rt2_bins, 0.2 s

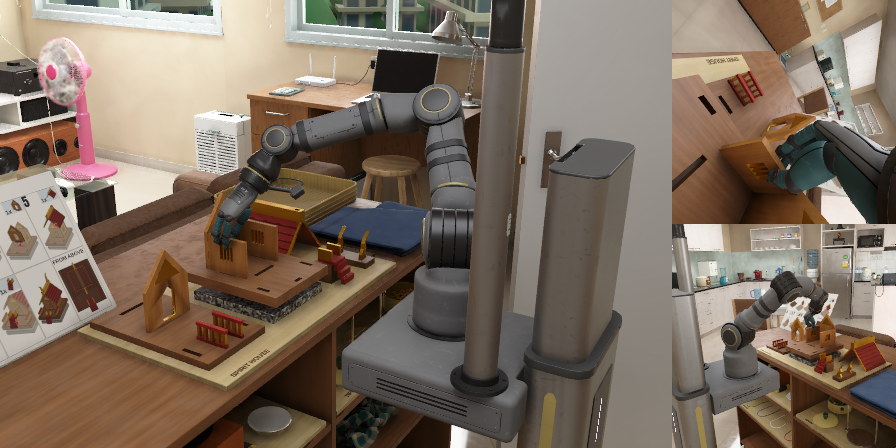R 507 66 144, 33 1 -94, 7 100 3, 7, tips 12 27 105, 21 46 106, 6 47 105. Base. Camera -419 1183 728, 48 -80 -36, -86 -52 0

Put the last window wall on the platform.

0 128 128 129 128 128 128 203 128 124 128 128 133 128 128 133 128 128 128 128
